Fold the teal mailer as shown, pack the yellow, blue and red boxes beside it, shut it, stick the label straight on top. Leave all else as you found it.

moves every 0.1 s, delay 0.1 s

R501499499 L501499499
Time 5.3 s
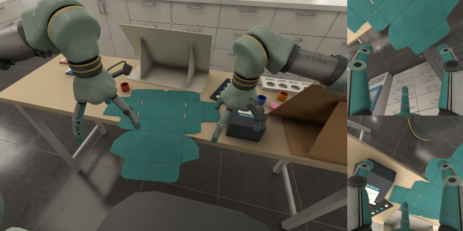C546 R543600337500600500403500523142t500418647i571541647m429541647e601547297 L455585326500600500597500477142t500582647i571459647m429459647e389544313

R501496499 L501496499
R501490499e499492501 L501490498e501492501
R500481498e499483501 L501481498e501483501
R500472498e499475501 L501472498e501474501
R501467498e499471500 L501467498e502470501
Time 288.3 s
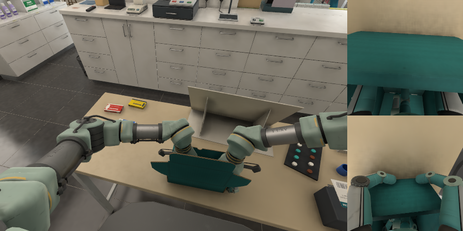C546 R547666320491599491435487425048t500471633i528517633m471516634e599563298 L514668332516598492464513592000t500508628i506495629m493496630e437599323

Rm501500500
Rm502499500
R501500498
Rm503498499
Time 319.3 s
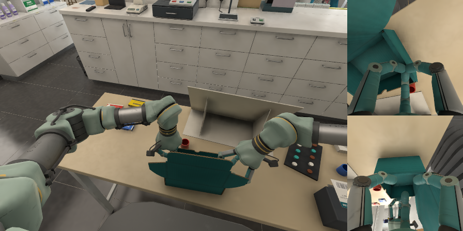C546 R548643320457590498441470425039t500473633i523514633m476514632e621558280 L496650336504599491402505517000t500508632i507496633m494497633e425591325

L499509498i497502498
L499510498
L498512498m503502498
L498513498
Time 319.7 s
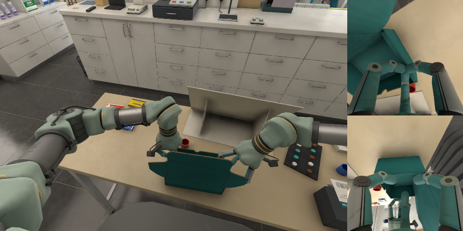C546 R548643321457590498441470425039t500473633i523514633m476514632e621558281 L496651337504600491402505517000t500508632i507496632m495497632e426592325

hold
Lt500496499i494504497m506504497
Lt500490494i487508490m513508490
Lt500485490i481512483m519511483
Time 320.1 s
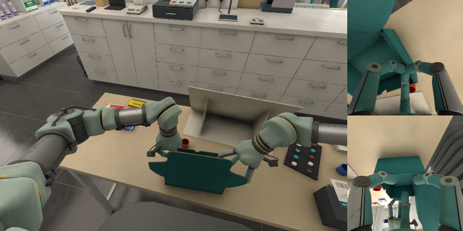C546 R548643321457590498441470425039t500473633i523514633m476514632e621558281 L496651337504600492402505517000t500508631i507496631m495497631e426592325

hold
L497511497
Lt500486491
Li481511484m520511483
hold
R501498498499500500500t500497500i503501500m497501500
R511496490493503500500
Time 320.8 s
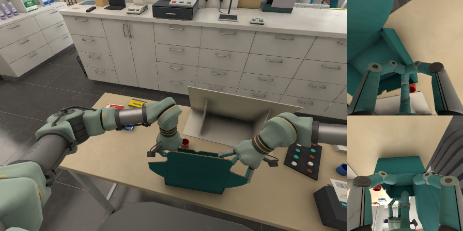C546 R548643321457590498441470425039t500472633i523514633m476514632e621558281 L496651337504600492402505517000t500507630i506497630m495497631e426592325

R523493482487506500500m498501500 L497511497m520511483
R536490474482508499500i501501500
R541489471480508499500
R536490472480508499500
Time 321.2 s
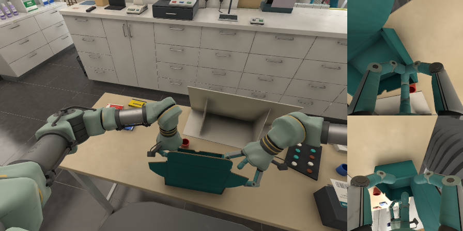C546 R557641314457589487435459435044t500470633i526515633m474515633e626556274 L496651337504600492402506517000t500507630i506497630m495497631e426592325

R527492476481508500500e507493491
R514495485487505500500e502494498
R506497493e499497502
Re498500502
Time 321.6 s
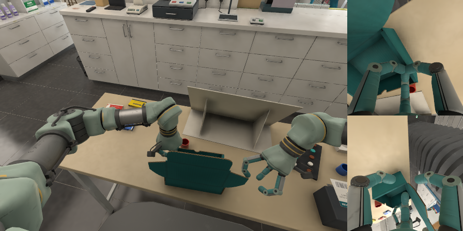C546 R566638306455585473431448450045t500470633i526515633m474515633e628554271 L496651337504600492402505517000t500507630i506497631m495497631e425592325

hold
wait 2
R499499501
R498499502
hold
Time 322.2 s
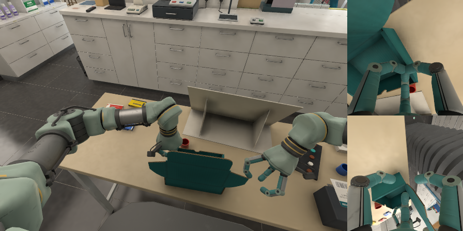C546 R567638306455585473431448450045t500470633i526515633m474515633e628554272 L496651337504600492402505517000t500507630i506497631m495497631e426592325

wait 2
R500500500
R499502500498501499500
R489504499493503499500
R478506497487505499500
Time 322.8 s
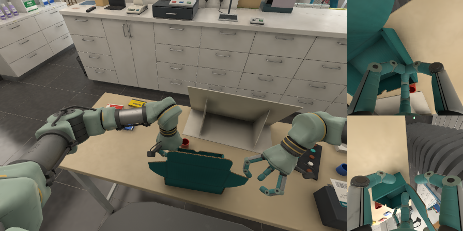C546 R566639306455585472430447452045t500470633i526515633m474515633e627555273 L496651337504600492402505517000t500507630i506497631m495497631e426592325

R478505498489505500500
R487502499494503500500
hold
hold
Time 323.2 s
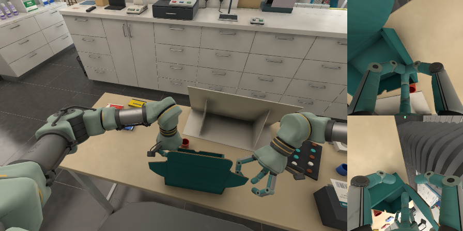C546 R561640305454582465428443461045t500470633i526515633m474515633e624557277 L496651337504600492402506517000t500507630i506497631m495497631e426592325

hold
R490499502
R481499504
R473499506
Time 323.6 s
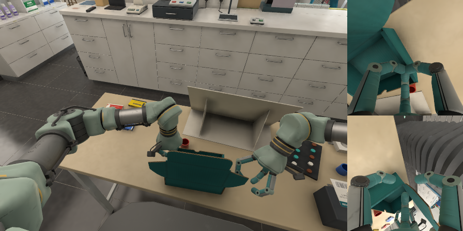C546 R559640306454582465428443461045t500470633i526515633m474515633e623557279 L496651337504600492402505517000t500507630i506497631m495497631e425592325

R474499508500499500500
R482498516502495503500
R492496525505490507500
R495495529507486510500
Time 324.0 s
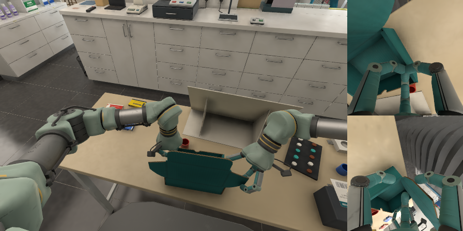C546 R551640310454581464430442458045t500470633i526515633m474515633e618558284 L496651337504600492402505517000t500507630i506497631m495497631e426592325

R492495528507484510500
R487496524507485510500
R483495521507485510500i497499499
R480496518508486510500
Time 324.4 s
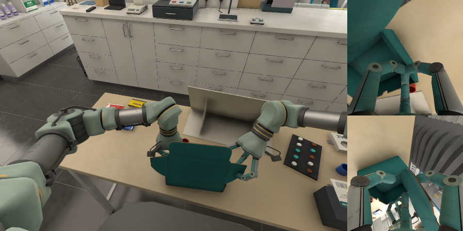C546 R548638319451578462448438441046t500470633i529516633m474515633e611561290 L496651337504600492402505517000t500507630i506497631m495497631e426592325

R477495515508486510500i496498499
R475495509507487512500i495498498
R474494504506488514500 Lt500486491
R475494500506490516500i494497498
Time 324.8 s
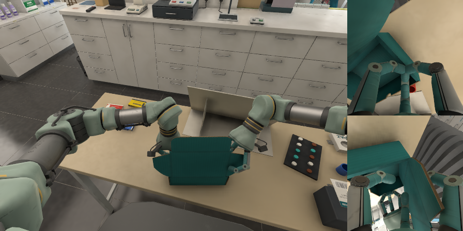C546 R541637324447574460467438428046t500470633i529517633m474515633e606564293 L496651337504600492402505517000t500507630i506497631m495497631e426592325

R475494497506491516500
R476495494506491517500i495497499
R475496491506491517500i497498499
R473497488507491517500
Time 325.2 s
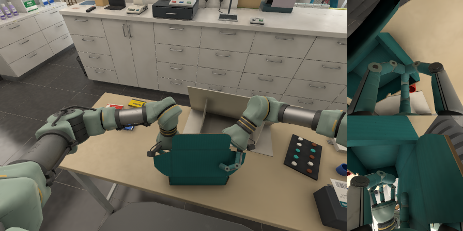C546 R533634323437566459488440421043t500470633i525515632m474512632e605570293 L496651337504600492402505517000t500506631i506496631m495497631e425592325

R471498486507491516500m499504501
R471498484507492515500i498497499m499505501
R471499483506492514500i498497499m497510503
R476501486504493511500i498496499m495515505
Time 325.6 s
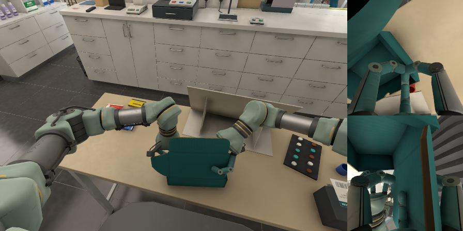C546 R525632320429558459504446416039t500469633i525516633m478502629e607575291 L495651337504600492402505517000t500507631i506497631m495498631e424592325

Rm493520506
Ri499496499m491524507
Rm490527507
Rm488529506
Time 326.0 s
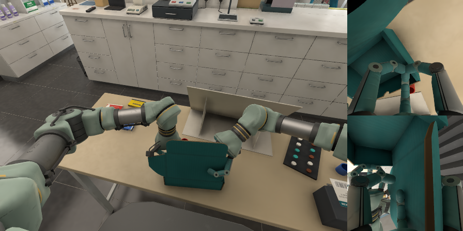C546 R523632318427556461507449414039t500470633i526516633m479500629e607575290 L495651337503600491402504517000t500507631i506497631m495498631e424592325

Rm487531506
Rm486533505
Rm486535504
Rm485537504
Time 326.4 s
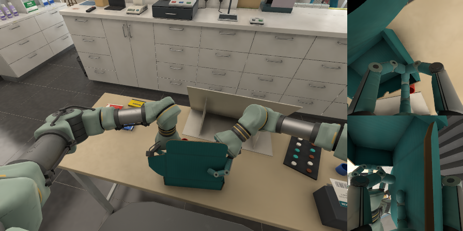C546 R523632319427556462505449414040t500470633i526516633m477501630e607575290 L495651337503600491401504517000t500507631i506497631m495498631e424592325

Ri499495498m485538503
Rm485540503
Rm486541502
Ri499494498m487542502
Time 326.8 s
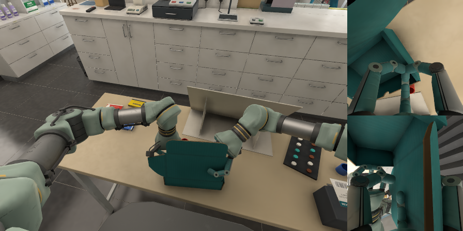C546 R523632319427557462505449414043t500469633i526516633m473504631e608575290 L495651337503600492401504517000t500507631i506497631m495498631e424592325

Rm488543501
Rm488544501
Rm489545500
Ri499493498m490546500
Rm491547500
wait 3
R488503494499492504500
R495504499497494500500i499493497
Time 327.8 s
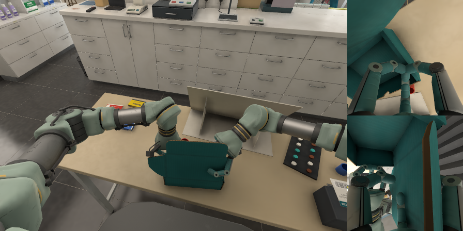C546 R523632319427557463504449414046t500469633i526516633m469506632e608575290 L495651337503600492401504516000t500507631i506497631m495498631e424592325

R504505505494496494500
R512505509492498490500m494544499
R517504509492500487500i499492497m496538498
R520504507492502487500m500532497
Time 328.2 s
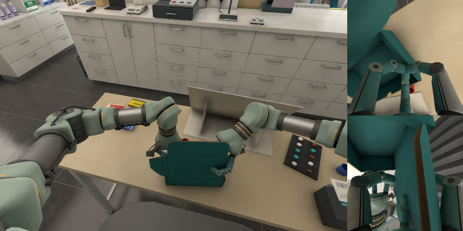C546 R528634322432562462495444418053t500470633i526516633m464522635e607572291 L496651337503600491402505517000t500507631i506497631m495498631e426592325

R522503506492503486500m503526497
R524504503492505485500m507519497
R524504502492506484500m510511497
R524505499493508484500m512501498
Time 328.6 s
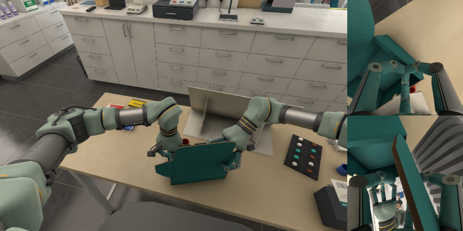C546 R536635324440570461478439424062t500470633i527511632m463543634e607566293 L496651337503600492402505517000t500507631i506497631m495498631e426592325

R525504497494508486500t500500501m513493498
R524501495496506491500m513490498
R522497495i499499500m511489498
R520494495i500504501m508488498
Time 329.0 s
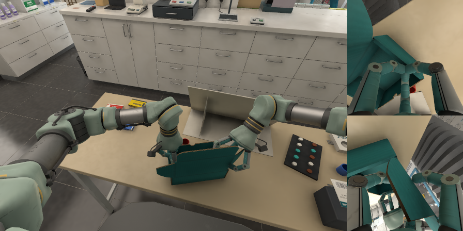C546 R545637323448576461461438431051t500470633i526508630m476535632e610563291 L496651337503600492402505517000t500506631i506497631m495498631e426592325

R519493496i500506502m506490498
R513495497t500500499i501506502m504491499
R506497498m502493499
Ri498500500m498491500
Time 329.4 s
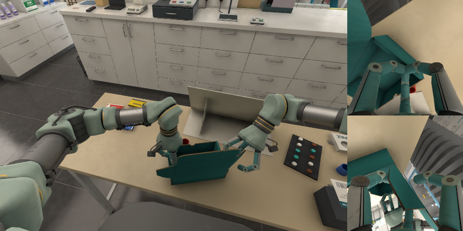C546 R551635322448576461461438431043t500470633i526514632m481522631e613561289 L496651337503600492402505517000t500507631i506497631m495498631e426592325

Rt500502499i495497498m498491499
Rt500503498i494497497m500493499
Rt500501500i502501501m495500502
Rt500499501
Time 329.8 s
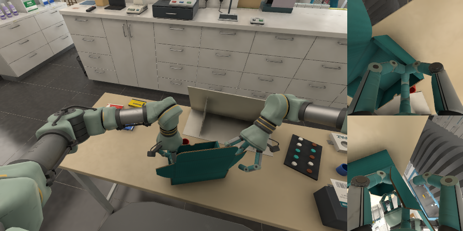C546 R551635322448576461462438431036t500471632i521512630m479513630e613561289 L496651337503600492402505517000t500507631i506497631m495498631e426592325

R500498500500500499500m495502502
R508486505501502497500
R518470511504505495500t500499500
R519461524507508493500e505467496
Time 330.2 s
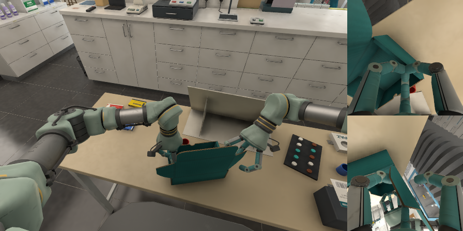C546 R553633323449577462460440431044t500470633i525515633m474515633e614558288 L496651337503600492402505517000t500507631i506497631m495498631e426592325

R510465534509510491500
R492481542510511489500
R476499544509511489500t500501500
R464515541509510490500
